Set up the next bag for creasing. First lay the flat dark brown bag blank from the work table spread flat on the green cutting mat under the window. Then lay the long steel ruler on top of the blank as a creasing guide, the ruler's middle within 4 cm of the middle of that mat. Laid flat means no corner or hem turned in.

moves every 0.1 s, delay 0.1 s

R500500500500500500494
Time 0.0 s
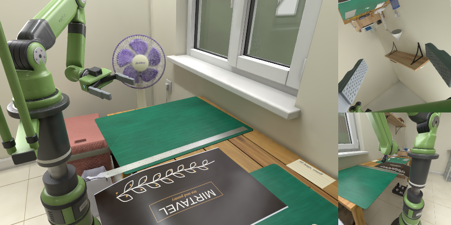C527 R461566427584507446555486582104

R502503497503503500500
R506509492508507499482
R512517485515513498500
R517524479522518497484
R520528476526522495500
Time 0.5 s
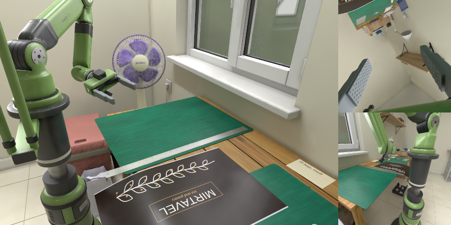C527 R464571423576515437564474572084

R521530475527524492480
R521531475527525490500
R522532475526525489479
R523533475525525487500
R524533475524524486478
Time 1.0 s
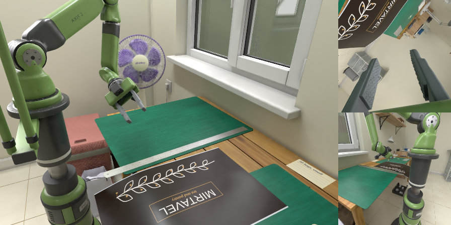C527 R475587410549539422578440519046

R525533475524524485500
R527533475523524484476
R527534476522524483500
R529535475521524482478
R528535476520523483500
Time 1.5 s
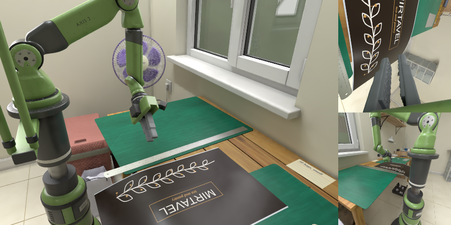C527 R488604398530560425554425461011

R526535478517520484500
R520534482512514488500
R513533486507508493500
R507531490504504497500
R504528493
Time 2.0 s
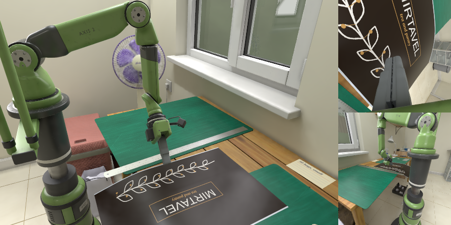C527 R499621388523570433524429434000

R502523495
R501518498
R500511500
R500505500
hold
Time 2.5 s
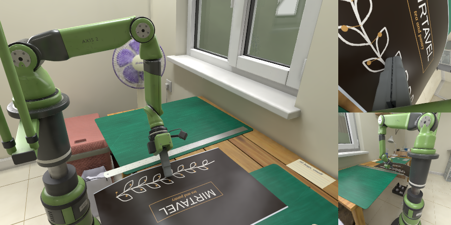C527 R500631386523571433523429433000

hold
hold
hold
hold
hold
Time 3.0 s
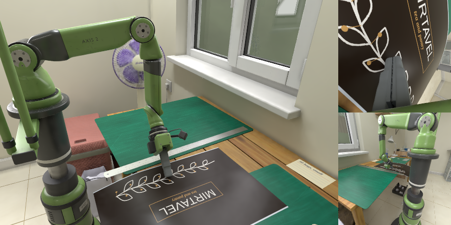C527 R500631386523571433524429433000

R500503500
R500505501
hold
hold
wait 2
R502504492
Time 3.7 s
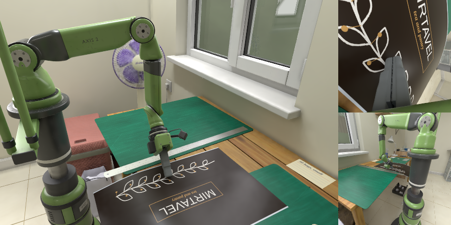C527 R500631386523570433523429434000

R505503483
R506503473
R507503471
R507503469
R507503470
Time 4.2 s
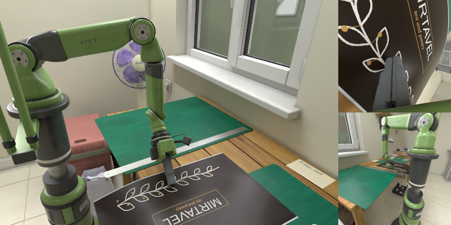C527 R503631377524571434523430433000

R507503472
R505501476
R499491486
R490480497499500500520
R476475508
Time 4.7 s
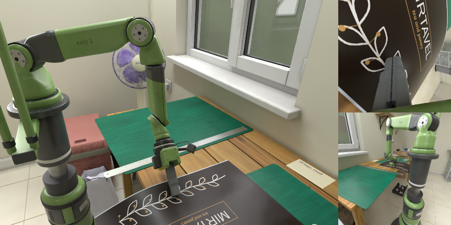C527 R504629366523571434524430433000

R462478516500500500540
R451487520500500500540
R448494520500500500540
R454501513
R463504505
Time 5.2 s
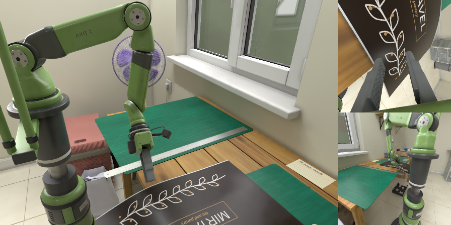C527 R484621374524571434524429433043

R479504500
R492502499
hold
hold
R500500500
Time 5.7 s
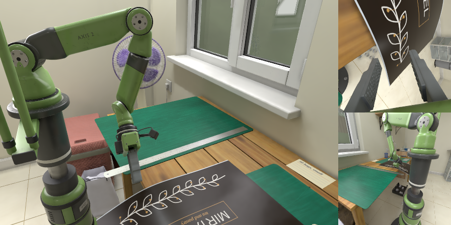C527 R476622374524571433524429433048

hold
hold
hold
hold
hold
R501510496
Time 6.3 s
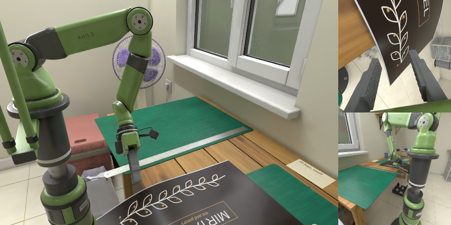C527 R476622374524571433524429433048

R502520493
R503526489
R504525488
R504522487
R504517487500499500486
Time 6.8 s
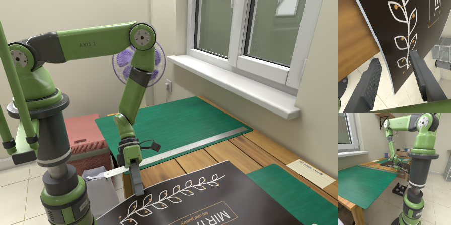C527 R478632370523571433524429433048

R503505491
R502495496500500500460
R501488499500500500460
R500486500500500500468
R499485500
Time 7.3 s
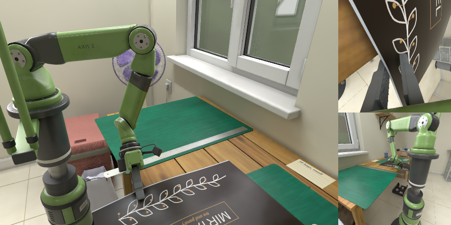C527 R479632367524571433524429434012

R499484501
R499484501
R500482502
R501475506
R502467512
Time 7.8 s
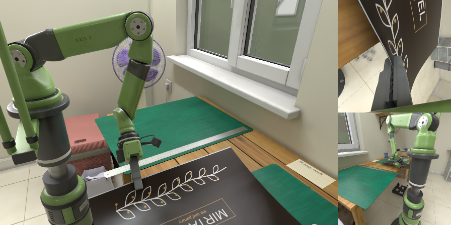C527 R479623367524571433524429434001

R504461515
R504458515
R504458515
R503463513
R502477508
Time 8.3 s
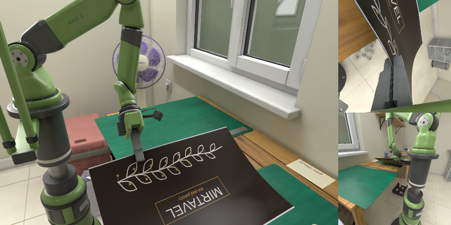C527 R480603375524571434524429433001

hold
hold
hold
hold
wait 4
R499499512
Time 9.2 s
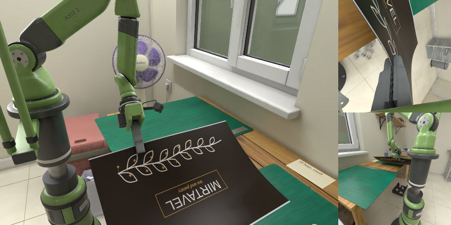C527 R480600376524571433524429434001

R498499525
R496499541
R495499550
R494499555
R494499556500499500500
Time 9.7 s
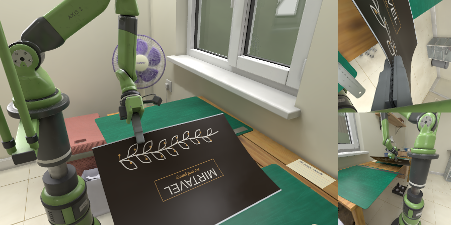C527 R479599390524570433524429434001

R494499556
R494499556
R494499556
R495499557
R495498557500499500500
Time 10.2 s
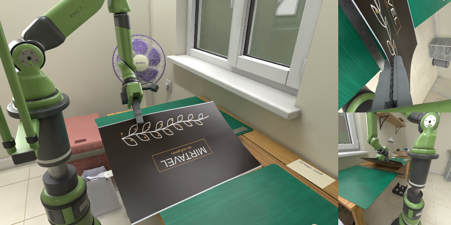C527 R475598418525570433524429434001

R494498556
R494498557
R494499557
R495500555
R495501556500499500500
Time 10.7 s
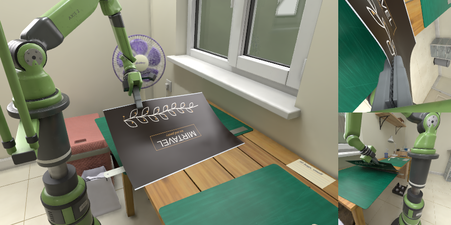C527 R471598447525570433525428435001

R495504556
R494507555500499499500
R494512550
R494517543499499499500
R495524536
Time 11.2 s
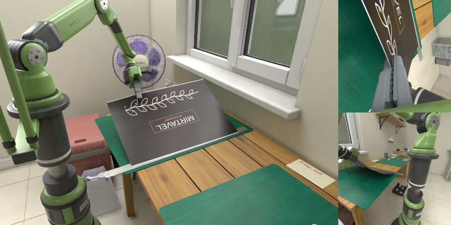C527 R468600475526569433525428435001

R495529531
R495534525499500499500
R495536521
R496536518
R496532516500499500500
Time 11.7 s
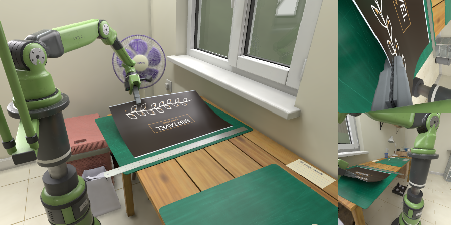C527 R464615490527567431524426437001

R496526512
R498519508
R499511504
hold
R500501501
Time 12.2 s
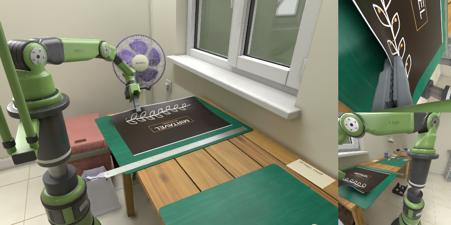C527 R463627495527567431525426438001

hold
hold
hold
R500500500500500500516
hold
hold
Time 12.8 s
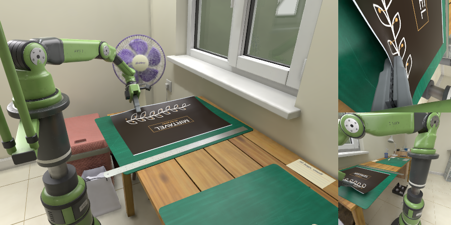C527 R463627495527567431525426438001

hold
hold
hold
R499500504501500500500
R495501510504500501500
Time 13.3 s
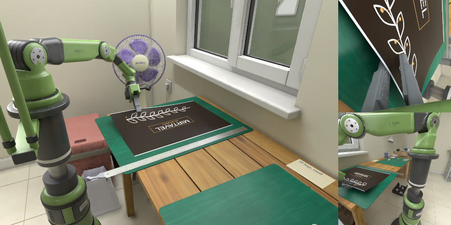C527 R463627495527567431525426438018

R492502516507500502500
R491502519508500503500
R490497513507500503500
R489489503
R490481486500499504504
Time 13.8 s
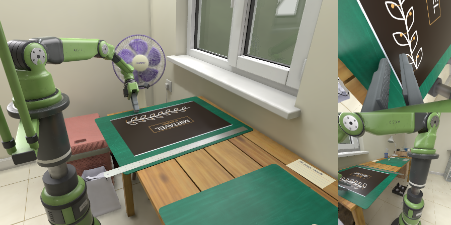C527 R459627501525574438527433431018

R493476468495497508500
R499476452492495513509
R504481441491494518500
R506487435492495521504
R506492433493496522500
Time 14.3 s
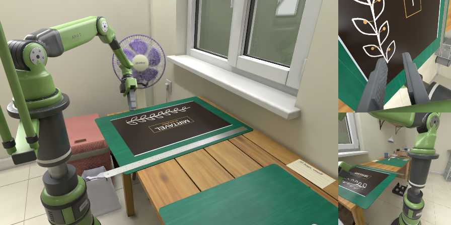C527 R457617484516573434542434438027

R505495434495497522505
R504497434497499522500
R502499434499502521505
R499502435501504521500
R497505436504506520504
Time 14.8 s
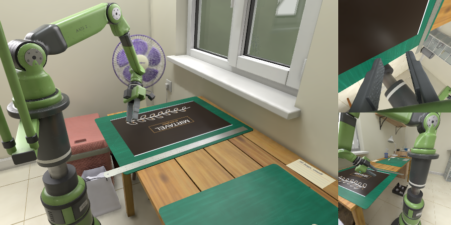C527 R460615451492570429567451444041

R496507437506509518500
R495509438508511516505
R493511439510513514500
R493513442512515511504
R492515445513517508500
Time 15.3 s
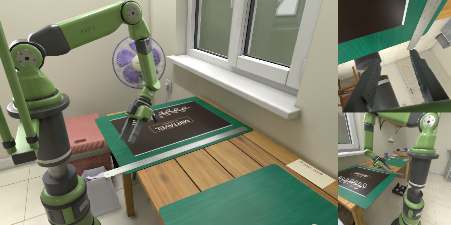C527 R458618420459570442567480429050

R493515451512516505500
R494512463509512502500
R497508477505508500500
R499504490
hold
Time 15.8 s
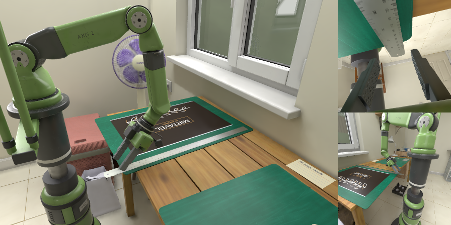C527 R455625398442574467549500413054

R501500500500499500500
hold
R500500500500500500500
R499501499
R495506497
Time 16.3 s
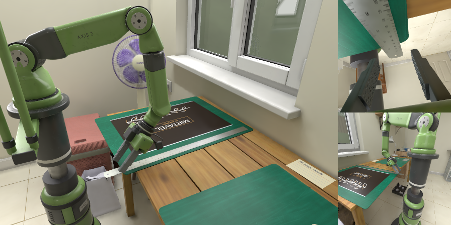C527 R455625398442574468548500412054

R489513495500500500495
R485518493
R483519492500500500492
R484518492
R486516493
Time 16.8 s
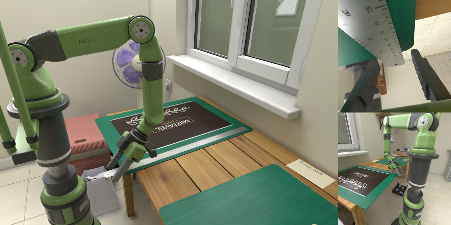C527 R449632394441574468548500412054

R492510496
hold
R500500500
R500500500500500500460
R500500500500500500460
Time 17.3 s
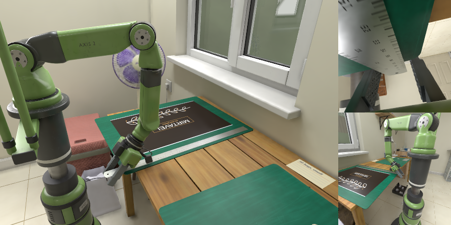C527 R446636393442574468548500412044

R500500500500500500461
hold
hold
hold
hold
